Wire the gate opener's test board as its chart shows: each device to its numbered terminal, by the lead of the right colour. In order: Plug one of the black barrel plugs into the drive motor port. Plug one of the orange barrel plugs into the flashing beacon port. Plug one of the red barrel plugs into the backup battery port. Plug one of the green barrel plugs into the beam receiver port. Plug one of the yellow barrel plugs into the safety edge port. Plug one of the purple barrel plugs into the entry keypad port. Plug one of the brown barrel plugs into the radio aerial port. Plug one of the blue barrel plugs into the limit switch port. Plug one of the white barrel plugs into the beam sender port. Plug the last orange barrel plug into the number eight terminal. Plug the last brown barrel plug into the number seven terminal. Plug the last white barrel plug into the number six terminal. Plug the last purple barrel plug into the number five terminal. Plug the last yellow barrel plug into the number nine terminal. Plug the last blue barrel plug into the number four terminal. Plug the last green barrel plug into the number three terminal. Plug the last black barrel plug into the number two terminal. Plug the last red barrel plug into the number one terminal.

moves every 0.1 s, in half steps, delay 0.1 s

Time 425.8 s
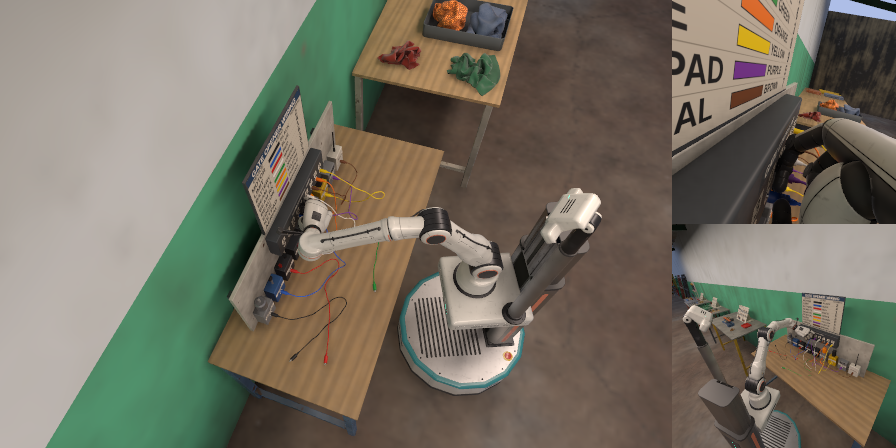C560 R448894483468586540535472589000t525551656i536577658m510564589r485561579l469560572e562829431

R486494497t501500500i501500500
R492498498t502498500i502501500
R496498499t502497500i502502500
R503500496t501497500i502503500
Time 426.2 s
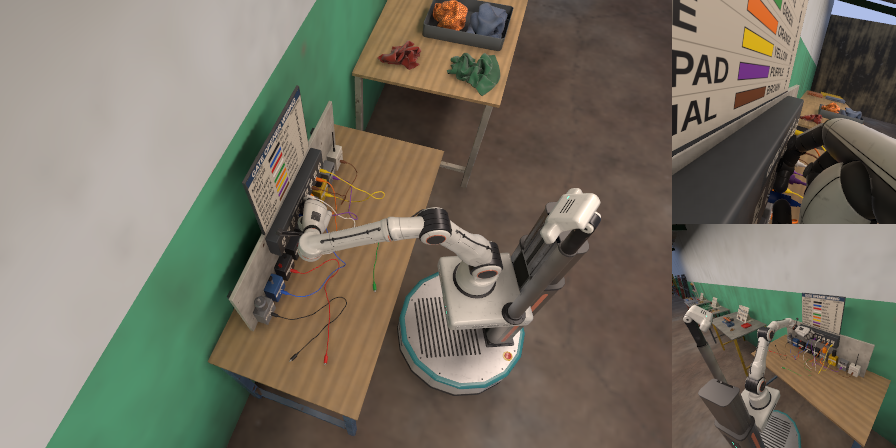C560 R448893483469586540533471590000t524550656i535578658m510564589r485561579l469560572e562829431

R513504495t500497500i502505500m500499502r500499501l500499501
R522506492t499496500i496509500m500499508r500498506l501498505
R526506493t499499499i492507499m500497510r500498505l500498504
R519502496i492503499m499498511r500498509l501498508
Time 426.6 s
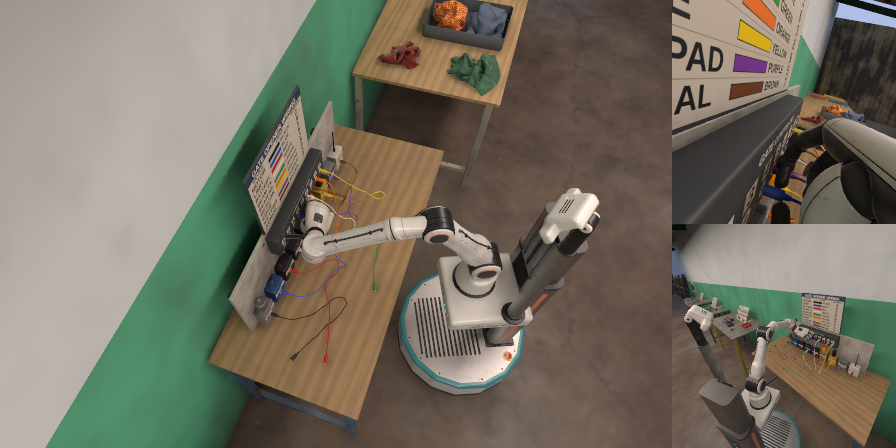C560 R450895481469586540531470590007t524546655i534586658m510563594r485559583l469558575e565826431

Ri496499500m499500508r500500506l500499505
Rt500501500i497498500m499500506r500500505l501500504
Rr500500503l501500502
Rt500503500i498497499m500500502r500499504l501499504
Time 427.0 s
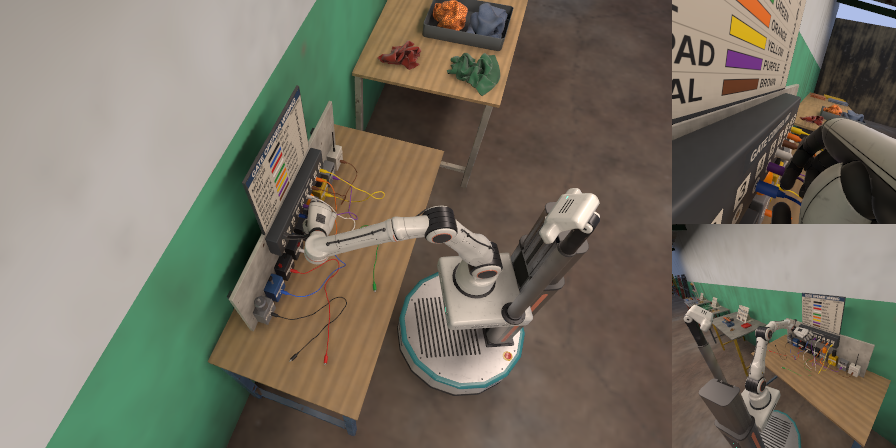C560 R452895481469586540530469590006t524547655i527586657m508562604r485558590l469557581e566825431

Rt500505500i499495500
Ri500495500
Rt500504500i500495500
Rt500503500i501494500
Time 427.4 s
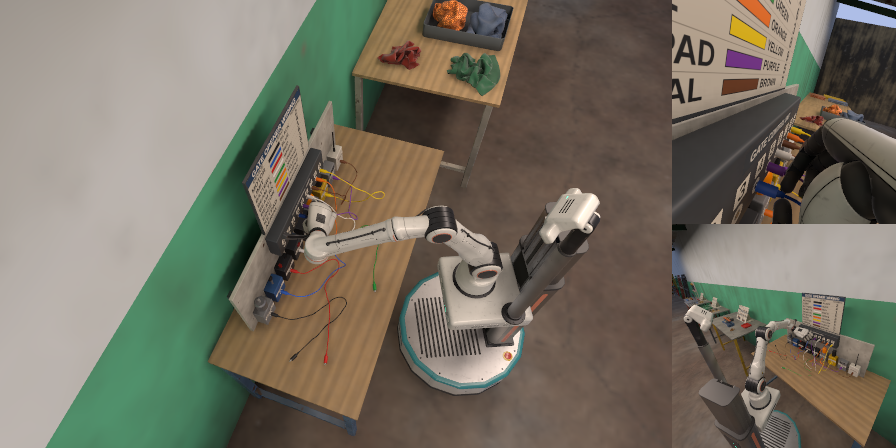C560 R452895481469587540530469590000t524551655i526582657m509562605r486557594l469555585e566825431

Rt500503500i501494500
Rt500503500i501494500
Rt500500499i500498499
Rt501507496i501492495m500500498r500500498l501500498
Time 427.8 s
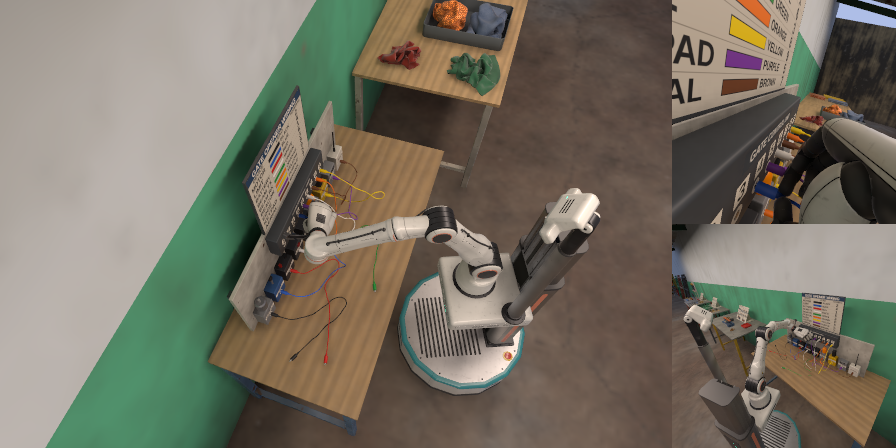C560 R452895481469587540530469590000t524554655i526578658m509562605r486557594l469556585e566825431

Rt502513493i503486492m500500495r500500496l501501496
Rt502517491i503483490r500500496
R500498502m500500495r500500496l501501496
Rt502516492m500500496r500500496l501501497
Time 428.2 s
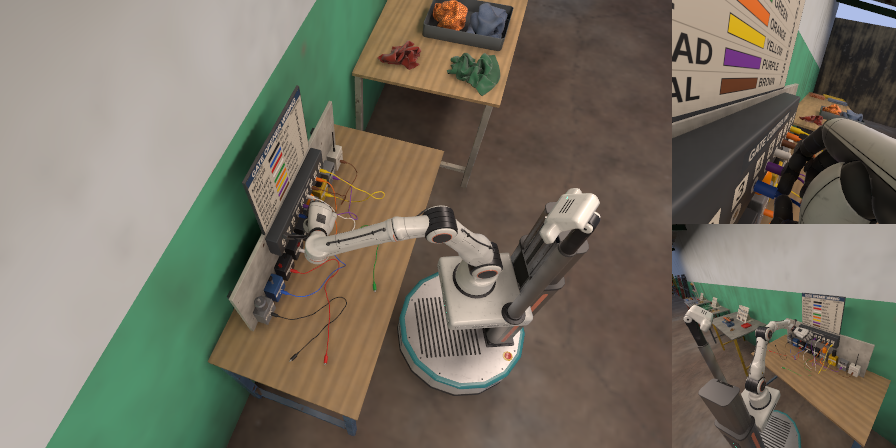C560 R453895481469587540531470590000t525555654i529576657m509562600r486558590l470556581e566825431

R492496500m500500496r500501496l501501497
R489496502m500500496r500501496l500501497
R487496504m500500496r500501496l500501497
R485496503m500500496r500501496l500501497
